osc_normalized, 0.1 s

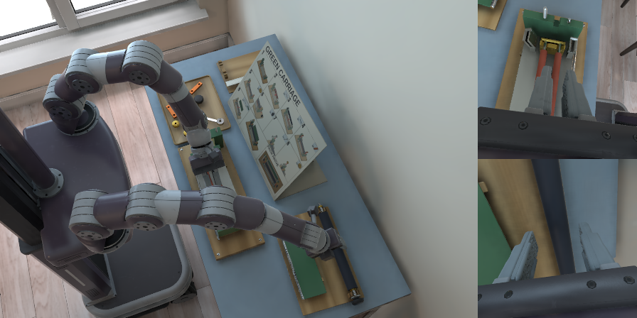R 651 -402 64, 46 -3 -89, 89 -6 46, 56. L 383 -124 112, 0 -70 -72, -100 0 0, 18. Base. Camera 266 -747 1474, 14 45 -88, 94 -34 -2

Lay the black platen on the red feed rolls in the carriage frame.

[0.023, -0.003, -0.039, 0.000, 0.000, 0.000, -0.19, 0.000, 0.000, 0.000, 0.000, 0.000, 0.000, 0.62, 0.000, 0.000, 0.000]
